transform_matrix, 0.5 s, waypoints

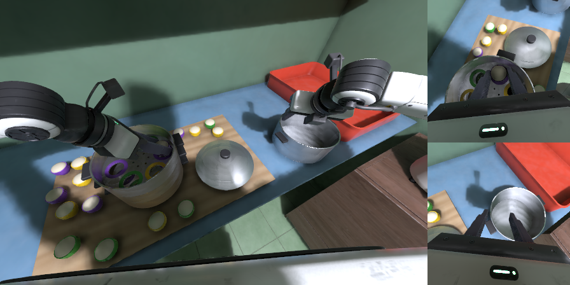R 509 -317 162, 58 -20 -79, -33 -95 0, 62. L 424 137 152, 42 -35 -84, -64 -77 0, 46. Base. Head -4 50. Camera 147 -5 489, 64 -5 -77, -7 -100 0
right matrix: 0.748 -0.327 0.578 0.509 -0.259 -0.945 -0.199 -0.317 0.611 -0.001 -0.792 0.162; gripper: 0.062
left matrix: 0.646 -0.640 0.417 0.424 -0.536 -0.768 -0.350 0.137 0.544 0.003 -0.839 0.152; gripper: 0.046
base: 0.000 0.000 0.000
head: -0.070 0.873

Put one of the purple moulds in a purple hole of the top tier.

right matrix: 0.748 -0.327 0.578 0.509 -0.260 -0.945 -0.199 -0.316 0.611 -0.001 -0.791 0.163
left matrix: 0.646 -0.639 0.417 0.424 -0.535 -0.769 -0.350 0.137 0.545 0.003 -0.839 0.145; gripper: 0.057
